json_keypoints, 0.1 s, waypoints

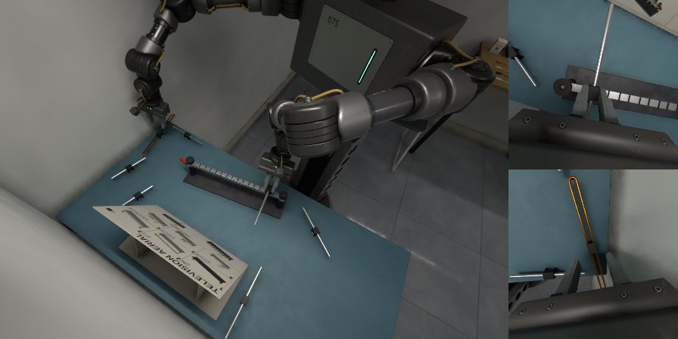R 549 -483 81, 5 -9 -99, 52 -85 11, 46. L 389 58 119, 31 17 -94, 48 -88 0, 18. Base. Camera 745 313 861, -40 -39 -83, -77 63 8
{"right": {"points": [542.2, -471.8, 200.2, 531.6, -454.5, 77.4, 565.7, -510.8, 84.3]}, "left": {"points": [352.5, 38.2, 231.9, 398.3, 41.4, 119.4, 379.9, 74.9, 119.4]}, "base": [0.0, 0.0, 0.000]}

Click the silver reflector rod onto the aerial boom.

{"right": {"points": [542.3, -471.9, 200.5, 531.8, -454.6, 77.7, 565.9, -510.9, 84.7]}, "left": {"points": [352.7, 38.0, 225.8, 394.1, 49.2, 113.3, 384.4, 66.7, 113.3]}}
